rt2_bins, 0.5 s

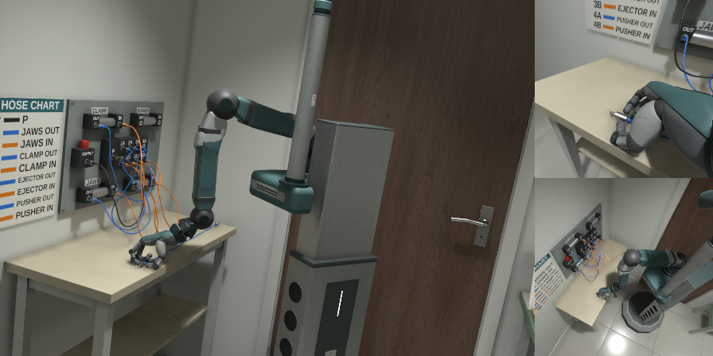R 186 503 -3, -28 43 -86, 77 64 7, 10, tips 18 29 105, 18 66 108, 7 43 74. Base. Camera -1251 1144 602, 79 -58 -18, -56 -81 15

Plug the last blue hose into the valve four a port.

0 128 128 128 128 128 128 242 128 132 128 128 123 128 127 128 128 128 128 128
